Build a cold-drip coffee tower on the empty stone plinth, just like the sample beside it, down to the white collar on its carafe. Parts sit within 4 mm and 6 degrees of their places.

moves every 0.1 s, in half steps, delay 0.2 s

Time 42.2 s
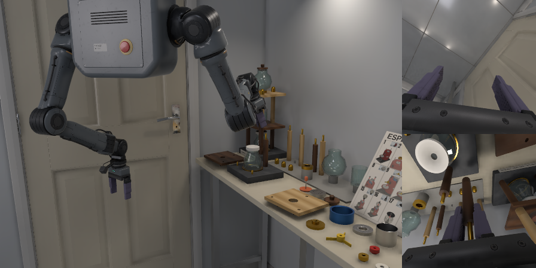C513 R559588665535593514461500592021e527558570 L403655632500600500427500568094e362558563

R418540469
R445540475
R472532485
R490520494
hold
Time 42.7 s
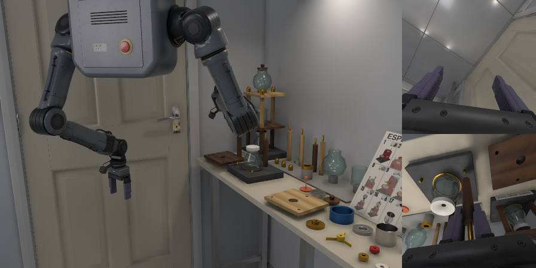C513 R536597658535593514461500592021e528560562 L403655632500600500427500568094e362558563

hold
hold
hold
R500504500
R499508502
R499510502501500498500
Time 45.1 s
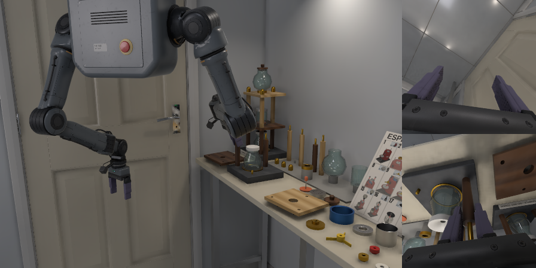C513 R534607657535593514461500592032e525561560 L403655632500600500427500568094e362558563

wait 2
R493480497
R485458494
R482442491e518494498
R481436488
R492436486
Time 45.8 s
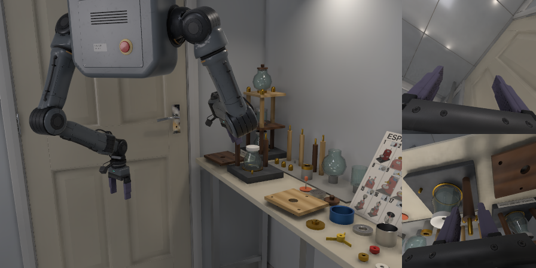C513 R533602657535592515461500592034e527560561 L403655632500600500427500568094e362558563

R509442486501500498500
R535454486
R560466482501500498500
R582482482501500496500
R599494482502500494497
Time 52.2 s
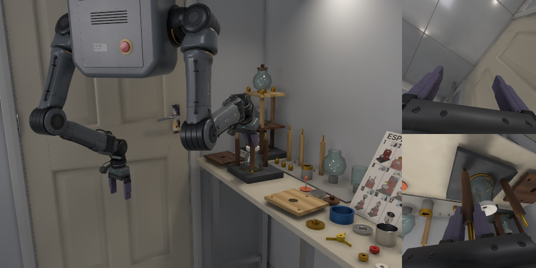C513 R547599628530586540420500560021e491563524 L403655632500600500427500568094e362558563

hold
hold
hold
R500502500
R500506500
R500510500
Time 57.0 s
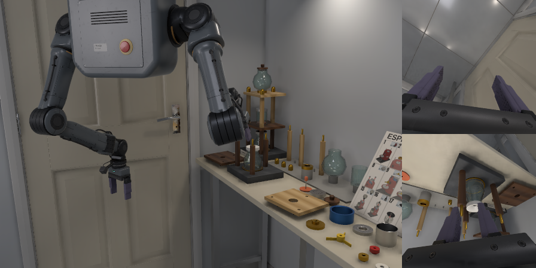C513 R535591622533582547412508547035e515552507 L403655631500600500427500568094e362558563

R457514529502474477500e507524554
R460518536501474475500e486528542
R466522538501474475500
R469522542502474473500
R472522541502474473500
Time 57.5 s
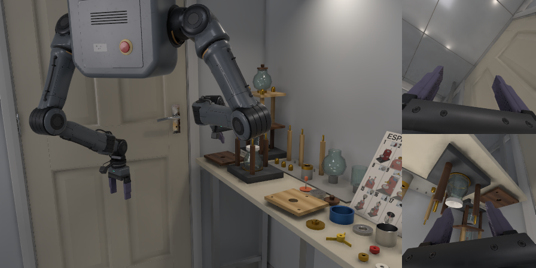C513 R523593628537574556407526526062e529553519 L403655632500600500427500568094e362558563

R474522539504474474500
R478524541504474474500
R479524539502476473500
R478524541503476471500
R480526542503476471500
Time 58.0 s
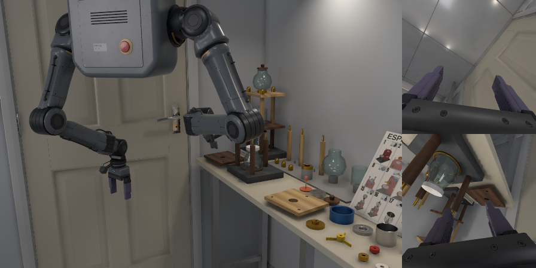C513 R516600639539563567413549505062e526557526 L403655632500600500427500568094e362558563

R482526540503478471500
R482526540503480471500
R480528542503480469500
R482528542503480469500
R484528543503480469500
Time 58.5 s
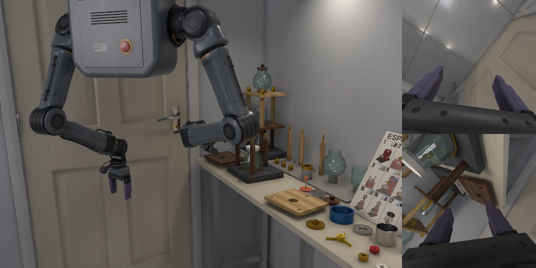C513 R511607651540550577431572489062e523561535 L403655632500600500427500568094e362558563

R484530543501482468500
R483532545501482468500
R481534549504482467500
R484536552504484467500
R484538558504486467500
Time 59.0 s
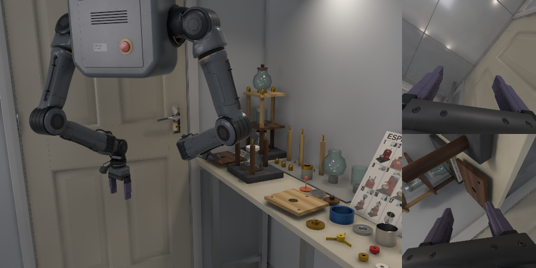C513 R506615663538536585459589481062e518564546 L403655632500600500427500568094e362558563

R488538560503488469500
R493530551503490475500
R498520538502494484500
R502510518499496491500
hold
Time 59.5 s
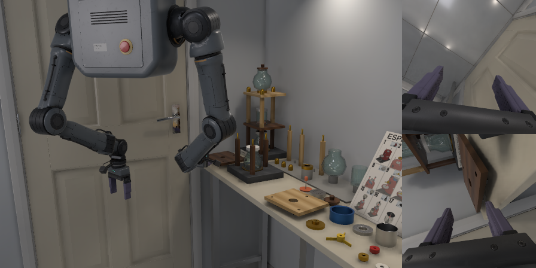C513 R502625678535521591489598482062e507565564 L403655632500600500427500568094e362558563

hold
R500500500
R500502504
R506508517
R512514530
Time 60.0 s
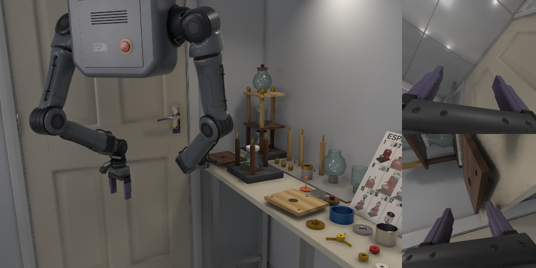C513 R503626681534520592493598481062e506565567 L403655632500600500427500568094e362558563

R514510537
R514506535
R514502531
R510502523
R503500514
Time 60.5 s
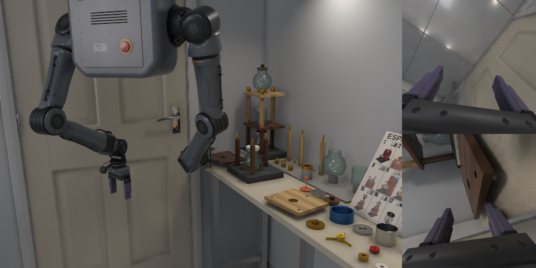C513 R505628688534520592493598481062e502563574 L403655632500600500427500568094e362558563

hold
R500500500
R500500500500502500460
R500500500500502500460
R500500500500500500460
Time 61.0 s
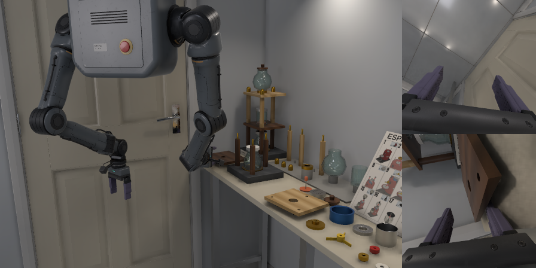C513 R507628691535520592493598481062e501563577 L403655632500600500427500568094e362558563

R502500501500500500460
R502500501500500500460
R500498500502500501472
hold
hold
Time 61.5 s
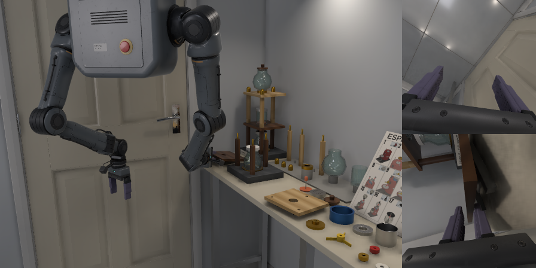C513 R507629692535520591493598481015e500563578 L403655632500600500427500568094e362558563

hold
hold
R497484497508500497500
R496466494518500492500
R497454492523500490500
R498448493523500490500
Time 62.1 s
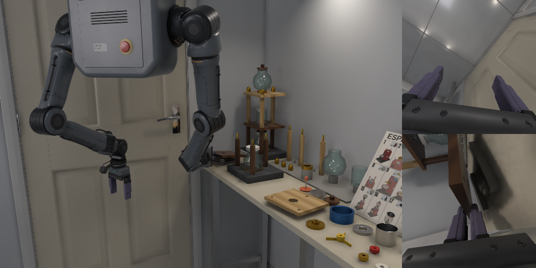C513 R506626691535515592494599486012e500563578 L403655632500600500427500568094e362558563

R501440492517500494500e527502485
R502432490
R506418479
R510408468
R518408458
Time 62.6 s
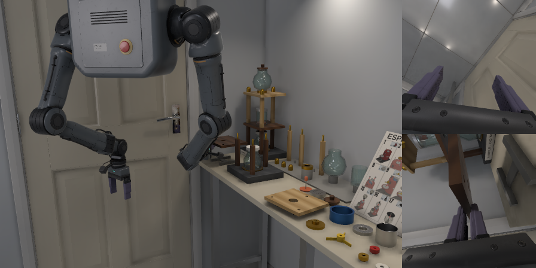C513 R506610688536501593499600499012e505563573 L403655632500600500427500568094e362558563

R524412449503500499500
R536422439503504499500
R545438432503506499500e563478447
R553456424503506499500e557476445
R557474419503506499500e549474439
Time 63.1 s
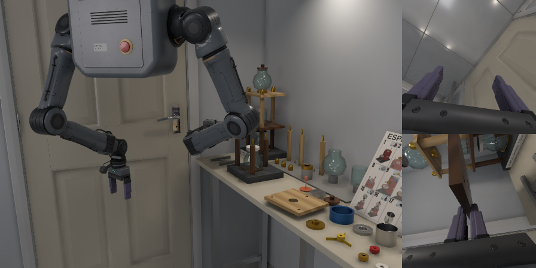C513 R513587674538501593499600499012e527560557 L403655632500600500427500568094e362558563

R558490415503508499500e533476429
R558502415503508499500e522478425
R557514419503506499500e513480426
R552522430501506498500e506482434
R536526452
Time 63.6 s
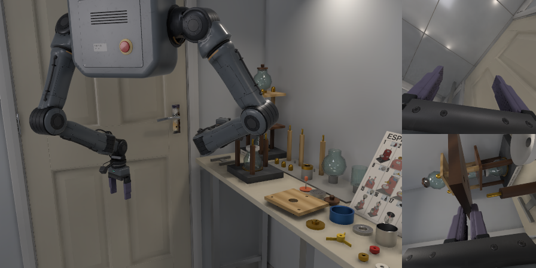C513 R529583651544500590499600500012e539553539 L403655632500600500427500568094e362558563

R519524473
R508514490
R503504497
R502500501
hold
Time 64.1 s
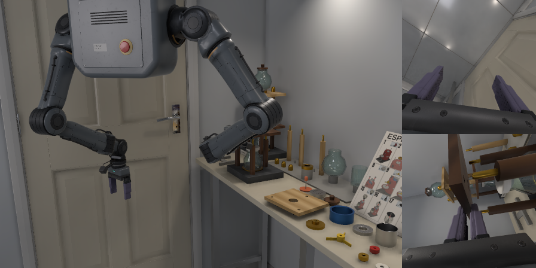C513 R536589641545500589500600500012e540551529 L403655632500600500427500568094e362558563

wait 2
R500500500
R499504497
R499508497501498498500
R497510497
R499508497
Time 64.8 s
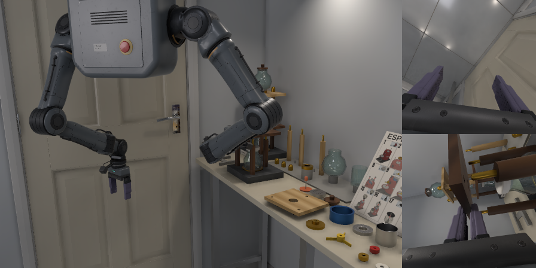C513 R536589641545500589500600500012e540551529 L403655632500600500427500568094e362558563

R501508498
R500508500
R500510500
R500510500
R502508501
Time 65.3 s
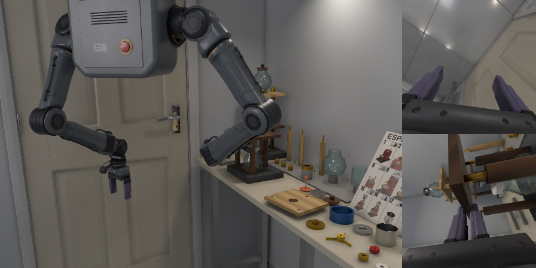C513 R535592641545500589500600500012e539551529 L403655632500600500427500568094e362558563

R502508501
R500508500
R500508500
R500510500
R500510500
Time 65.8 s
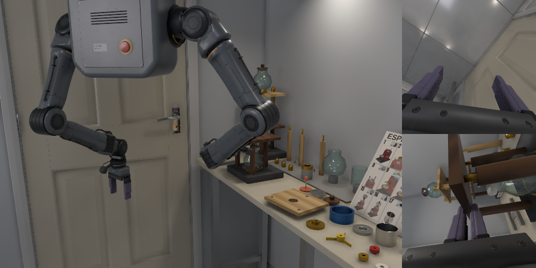C513 R535595641545500589500600500012e538552529 L403655632500600500427500568094e362558563

R500508500
R500508500
R500508500
R500506500
hold
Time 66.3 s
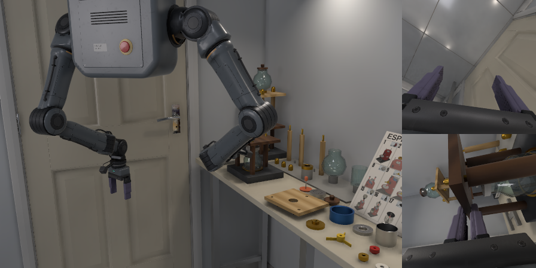C513 R535598641545500589500600500012e536553530 L403655632500600500427500568094e362558563

hold
R500502500500500500518
hold
hold
hold
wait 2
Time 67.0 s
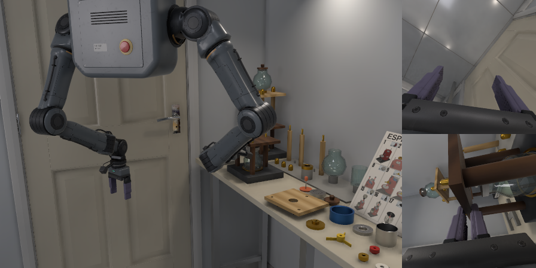C513 R535598641545500589500600500020e536554530 L403655632500600500427500568094e362558563

hold
hold
R492500482
R482500463e486496465
R477502448499500502500e480494452
R478500445500500504500e479492447
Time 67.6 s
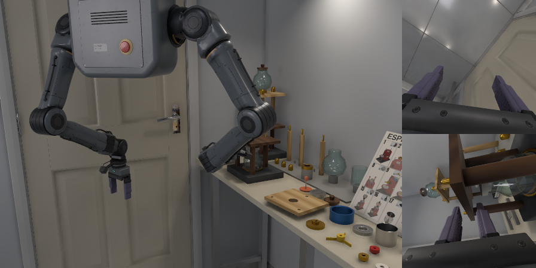C513 R534598638545500589500600500030e535554529 L403655632500600500427500568094e362558563

R499494442500502511500e495482447
R521490435500506517500e505468442
R543488427502508524500e516454435
R557486423503510531540
R564486428502512535540
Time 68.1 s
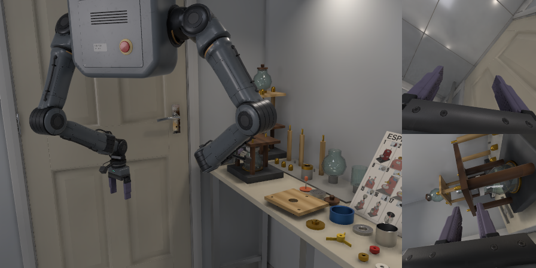C513 R534597622547505588490599500030e533549515 L403655632500600500427500568094e362558563

R567488438502512535540
R567490447504514534540
R567492453504514534535
R568494457502516533500
R568496462503516531500
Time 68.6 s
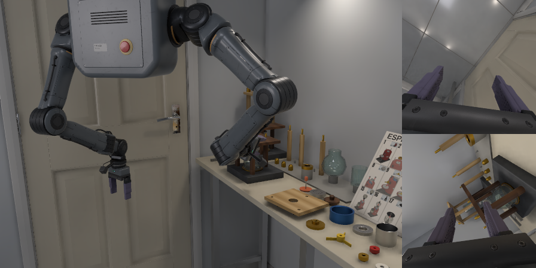C513 R552594604553519583459591506061e544532503 L403655632500600500427500568094e362558563

R568498468505518532500
R567498470505518532500
R566498472506518530500
R566498472506520530500
R566498474506520530500
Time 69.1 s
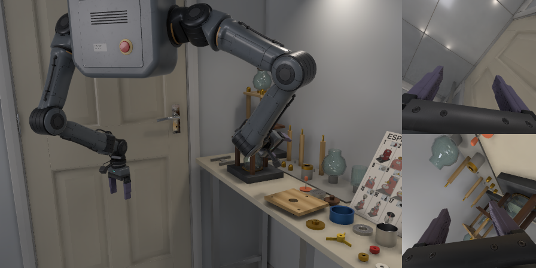C513 R571593594557533575435574517074e556516503 L403655632500600500427500568094e362558563

R566498474506520530500
R566498474506522530500
R566498474506522530500
R566500474506522530500
R568500474506524528500
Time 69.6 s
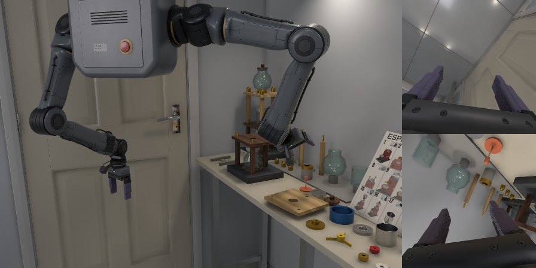C513 R589593587559546566422551535074e568498511 L403655632500600500427500568094e362558563

R568502474506524528500
R569504475506524528500
R572506478507526526500
R574510479507526526500
R577518482507526526500
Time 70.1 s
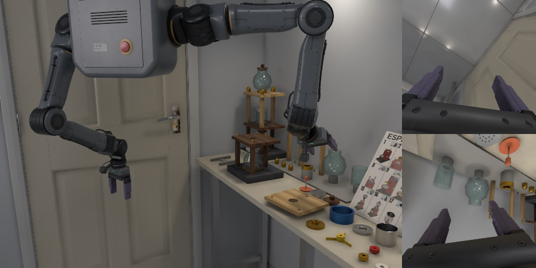C513 R608593580559558557421527555074e576480529 L403655632500600500427500568094e362558563

R581526490505526526500
R578536502506526524500
R573544511507524522500
R553540512504518517500
R532530510500512511500
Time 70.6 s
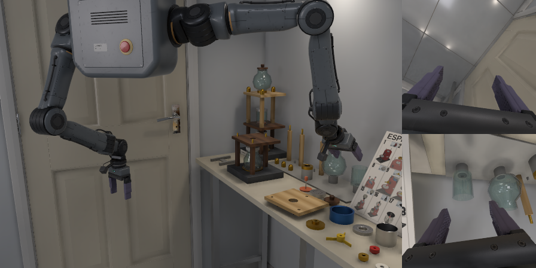C513 R629600578557567547433506574074e576479529 L403655632500600500427500568094e362558563

R514516508500506504500
hold
hold
hold
R510512508
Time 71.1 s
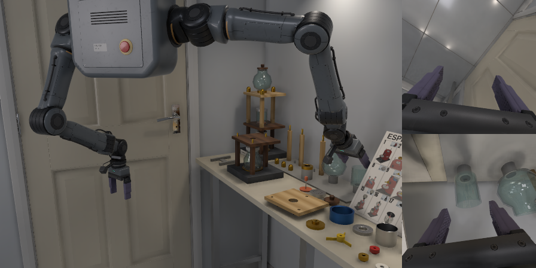C513 R636606580556570544439500579074e573491520 L403655632500600500427500568094e362558563

R520524514
R523530517
R524528520
R521526517
R515520512
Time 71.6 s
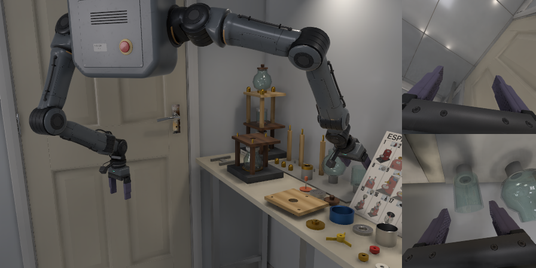C513 R640611583556571544439500579074e569502516 L403655632500600500427500568094e362558563

R508512507
hold
hold
R501500498500500500460
R501500498500500500460
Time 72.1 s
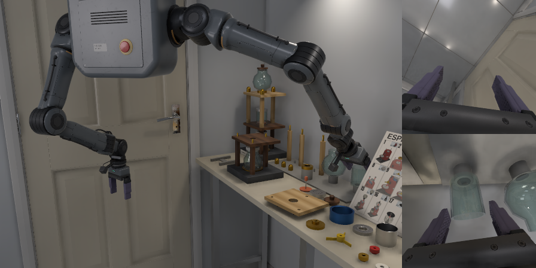C513 R643615585556571544438500579074e567511517 L403655632500600500427500568094e362558563

R500500500500500500460
R500498500500500500460
R500500500500500500460
R500500500500500500490
R500500500500500500490
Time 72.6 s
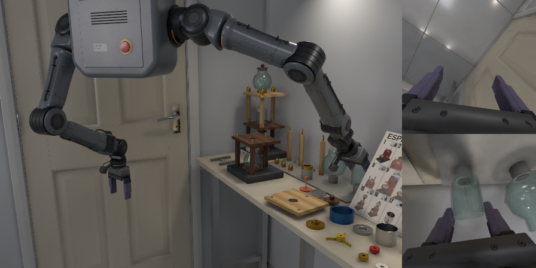C513 R643615585556571544438500579057e567511517 L403655632500600500427500568094e362558563

R500500500500500500490
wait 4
R500480500
R500458500
R498438499500498500500
R491428501500494500500
R477426509500492500500e543362566
R470430512500490500500e531368582
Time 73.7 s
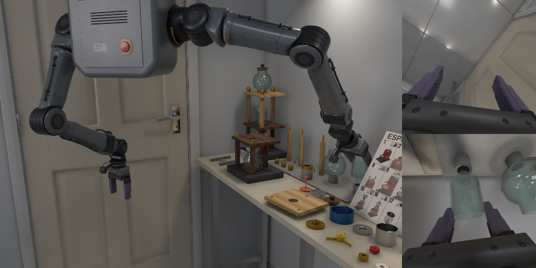C513 R642605585555571544438500578057e570501517 L403655632500600500427500568094e362558563

R466426511500488500500
R455418513500486500500
R445412520500484500500
R437416530500484500500e480404546
R432424538500482500500e474416539
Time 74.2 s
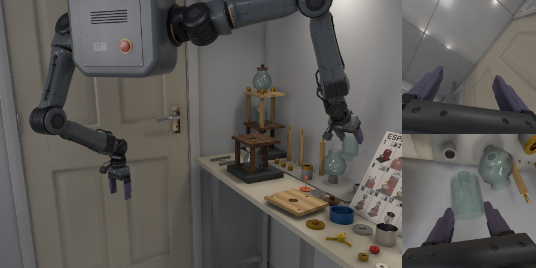C513 R632584588550571550429500571057e576466536 L403655632500600500427500568094e363557563

R425432546500480500500e473428531
R422438554502478501500e473438526
R420448559502478501500e474448524
R418456563500478500500e476458519
R415462566501478498500e480464520
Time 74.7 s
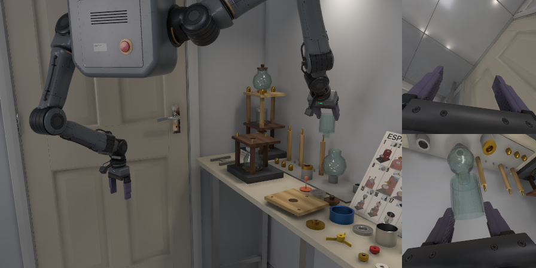C513 R612565600540571558418500557057e570443546 L403655632500600500427500568094e362558563

R414470568501478498500e487478499
R412480569500478500500e493490491
R411486571501480503500e496496505
R412494569500480500500e503506514
R412502569500480500500e515524501
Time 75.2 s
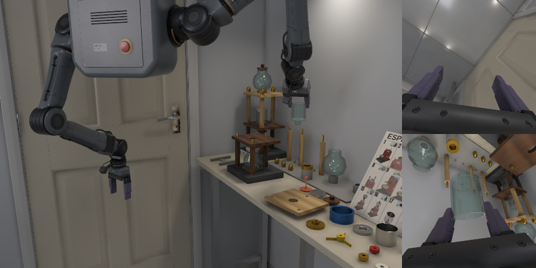C513 R588557618528571565408500539057e565435549 L403655632500600500427500568094e362558563

R412510567500480500500e522536510
R413518565500482500500e521538536
R414530563500484500500e521544557
R420542559501484503500e517550568
R431552551501486503500e513556573
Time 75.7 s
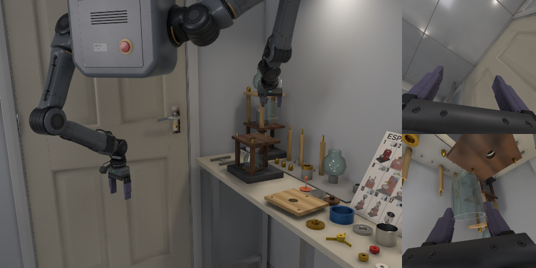C513 R564560637517571569403501523057e569442554 L403655632500600500427500568094e362558563

R446558539500490500500e510556570
R467552524500494500500e506548552
R486538510500496500500e504534529
R499518502
hold
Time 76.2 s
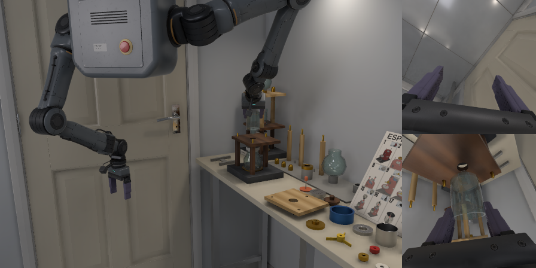C513 R549574648509571570401500513057e572456572 L403655632500600500427500568094e362558563

R503500499
R501500498
R500502500
R500504500
R500508500
R502510501
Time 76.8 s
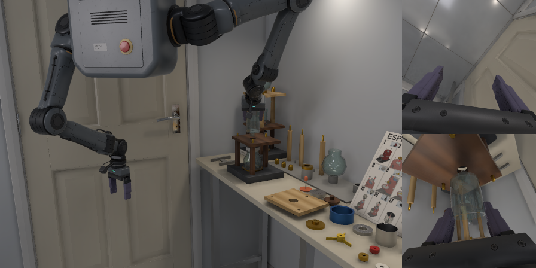C513 R549575648509571570401500513057e572458574 L403655632500600500427500568094e362558563

R502510501
R500510500
R501510498
R500508500
R500508500
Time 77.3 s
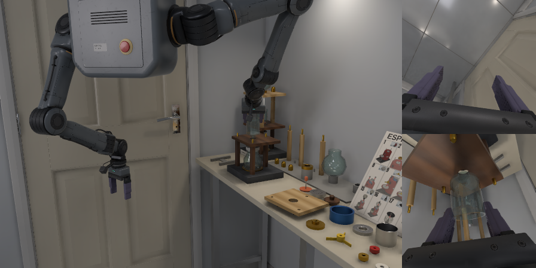C513 R549578648509571570401500513057e573461575 L403655632500600500427500568094e362558563

R500510500
R500510500
R500510500
R500510500
R500508500
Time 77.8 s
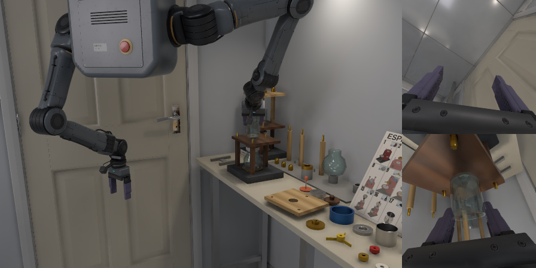C513 R549581648509571570401500513057e573463576 L403655632500600500427500568094e362558563

R500508500
hold
hold
hold
R500500500
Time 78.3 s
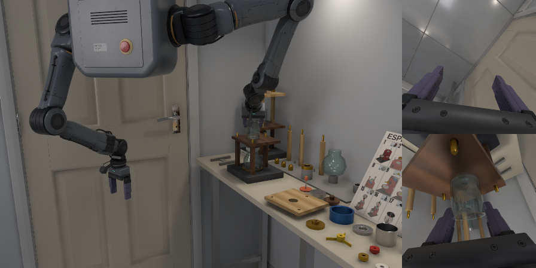C513 R549582648509571570401500513057e573465577 L403655632500600500427500568094e362558563

hold
hold
hold
R500500500500500500513
hold
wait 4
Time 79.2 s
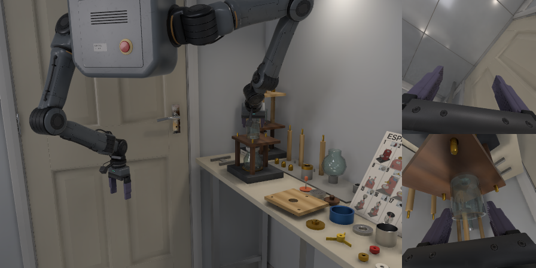C513 R549582648509571570401500513070e573465576 L403655632500600500427500568094e362558563

R497486486
R497472469
R499466459
R501464458497502501500e501466453
R517468451491508501500e494452459
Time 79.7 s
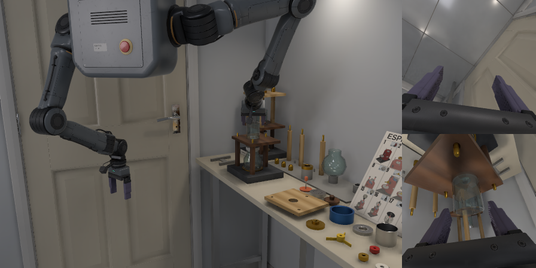C513 R549578643509571570401500513070e574463572 L403655632500600500427500568094e362558563

R537476441486516503500e489442462
R554484433481522506500e480436469
R561490429476524506500e473432481
R564492432474526507500e471436493
R563492436474526507500e477450483
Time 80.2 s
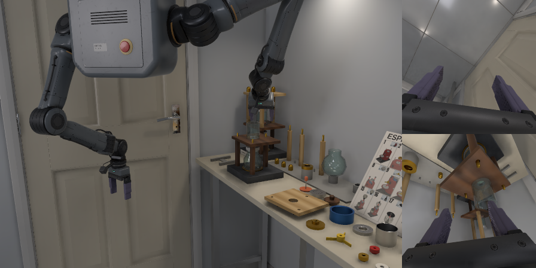C513 R557572628515579560403499525070e572450561 L403655632500600500427500568094e363558563

R561494436475526510500e484466470
R558496437475528510500e490480464
R555498440474528512500e493488467
R554498442476526512500e491486484
R555498440478526513500e491484496
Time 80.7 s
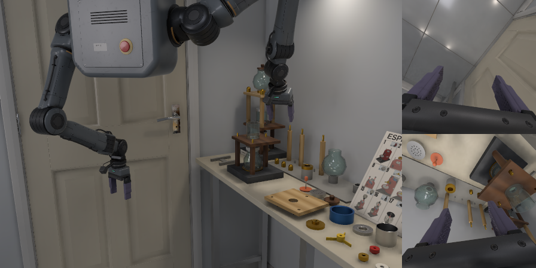C513 R573570610519592535413500548070e567438553 L403655632500600500427500568094e363557563

R557498440479526516500e498496484
R558500439478526517500e504508472
R558498437480526518500e505508481
R560496433483526517500e503504493
R562494434484524515500e503506497
